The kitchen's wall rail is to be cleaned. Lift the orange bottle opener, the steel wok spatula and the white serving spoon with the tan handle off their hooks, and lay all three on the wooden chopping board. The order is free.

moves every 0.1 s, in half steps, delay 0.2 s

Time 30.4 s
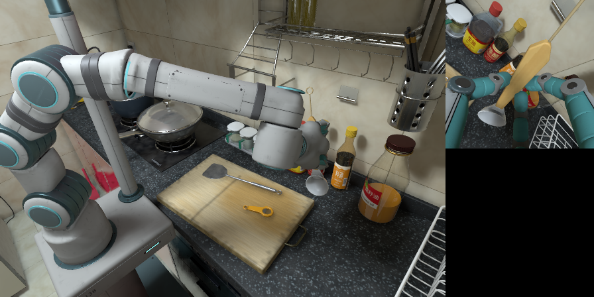C535 R556610400552550569585477452020t500475679i514511675m486510675e421538365

R441538505460470500500
R441536505462470499500
R438538504462468499500
R438538504462468499500
R439538506462470499500
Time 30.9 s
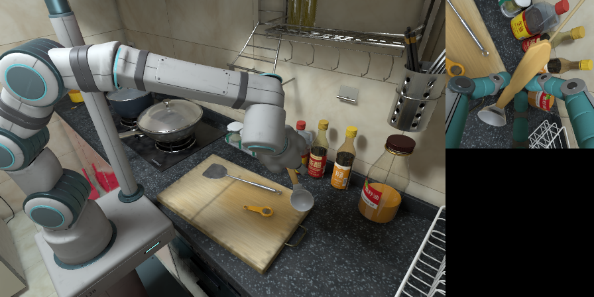C535 R537622400533575558593464492020t500475679i514511675m486510675e414536368

R439536506462470499500
R439538506460470497500
R439538506460470497500
R438538507462470499500
R439538506462470499500
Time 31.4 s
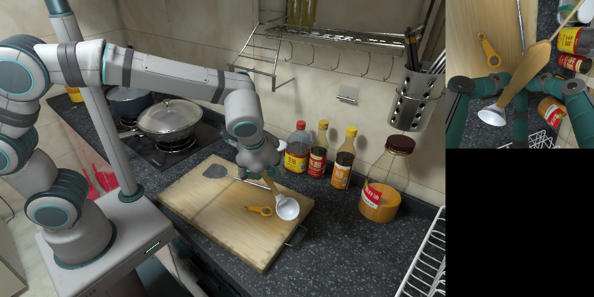C535 R520633401522591536589467531020t500475679i514511675m486510675e405534371

R439540506462470499500
R439542506463470498500
R442544506463470498500
R444548505463470498500
R446552505463472498500
